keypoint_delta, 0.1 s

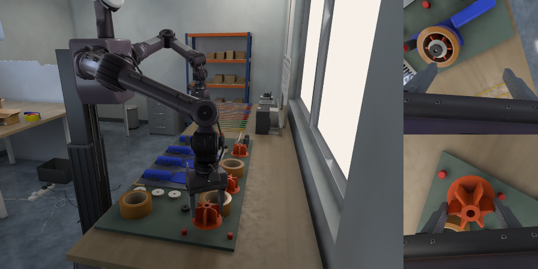R 11 459 666, 1 100 0, -95 1 -31, 73. L -11 371 1512, 0 100 0, -69 0 73, 110. Base. Camera 551, 0 32 95, 100 1 0

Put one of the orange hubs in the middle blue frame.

R497468528487501496512500504 L499500500
